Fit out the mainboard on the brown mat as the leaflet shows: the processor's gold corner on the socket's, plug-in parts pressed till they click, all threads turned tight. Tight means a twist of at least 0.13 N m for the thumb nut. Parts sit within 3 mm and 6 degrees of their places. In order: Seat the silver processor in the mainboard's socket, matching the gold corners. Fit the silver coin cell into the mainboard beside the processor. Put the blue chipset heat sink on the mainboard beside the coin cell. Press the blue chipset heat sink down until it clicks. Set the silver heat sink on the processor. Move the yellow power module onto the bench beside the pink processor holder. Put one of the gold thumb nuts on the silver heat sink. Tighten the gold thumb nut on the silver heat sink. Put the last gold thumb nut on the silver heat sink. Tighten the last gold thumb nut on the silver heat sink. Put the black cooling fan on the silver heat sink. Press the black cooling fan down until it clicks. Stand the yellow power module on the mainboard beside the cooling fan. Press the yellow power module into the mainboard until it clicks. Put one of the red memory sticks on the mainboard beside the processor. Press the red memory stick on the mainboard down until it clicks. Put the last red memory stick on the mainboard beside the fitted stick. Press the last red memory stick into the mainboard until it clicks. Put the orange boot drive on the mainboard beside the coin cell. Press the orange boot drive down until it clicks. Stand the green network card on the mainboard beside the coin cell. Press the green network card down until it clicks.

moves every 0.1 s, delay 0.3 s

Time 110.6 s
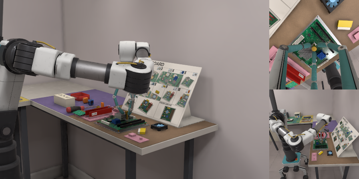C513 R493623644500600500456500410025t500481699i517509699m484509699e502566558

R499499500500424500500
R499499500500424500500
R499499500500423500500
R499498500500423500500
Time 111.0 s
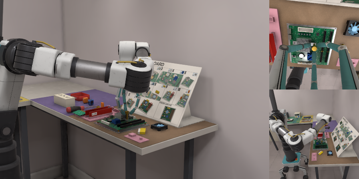C513 R493623644500600500536500407025t500481699i517509699m484509699e503565558

R499498500500423500500
R498498500500424500500e500495496
R498499500500424500500
R498499500500424500500
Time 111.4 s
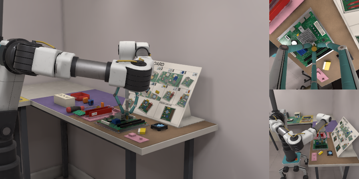C513 R493623644500600500593500463025t500481699i517509699m484509699e503564557

R499499500500424500500t500501500i498499500m502499500
R499499500500423500500t500504500i496498500m504498500
R499499500500427500500
R498499500500447500500t500504500i496498500m504497500
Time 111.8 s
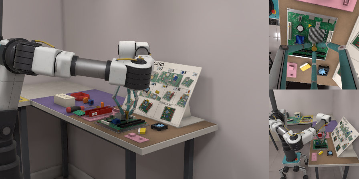C513 R493623644500600500590500544025t500481699i517509699m484509699e503563557

R498499500500474500500t500504500i496498500m504498500
R498499500500510500500m501500500
R499499500500540500500t500503499i496497498m506497498
R499499500500560500500t500510496i487492494m515491493e500500499
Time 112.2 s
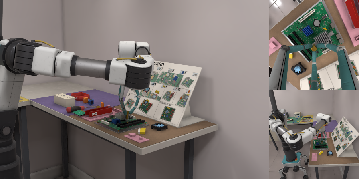C513 R493623644500600500534500594017t500485699i513507699m487507700e503562557

R499499500500570500500t500512495i483491493m518488492
R498498500500574500500i483493494
R498498500500576500500m516489493
R498498500500576500500
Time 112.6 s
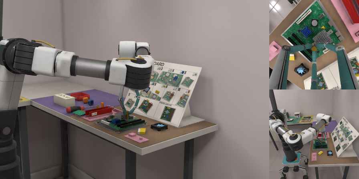C513 R493623644500600500557500582014t500487699i512505699m489507699e503562557

R498498500500577500500t500512496i482493493m516487493
R499498500500577500500t500511496i483494493m515488493
R499498500500577500500i481493493m516487493
R499498500500576500500i482494493m515487493
